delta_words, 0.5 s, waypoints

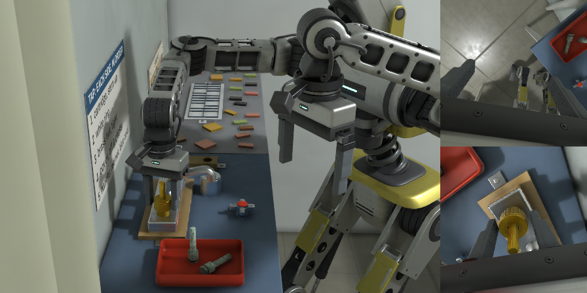R -124 654 1082, 0 100 0, -95 0 32, 49. L 139 411 773, 0 100 0, -56 0 83, 110. Base. Camera 728, 0 43 90, 100 0 0

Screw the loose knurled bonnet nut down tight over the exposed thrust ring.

R right 0 cw 1 close 49 L right 0 B500500500
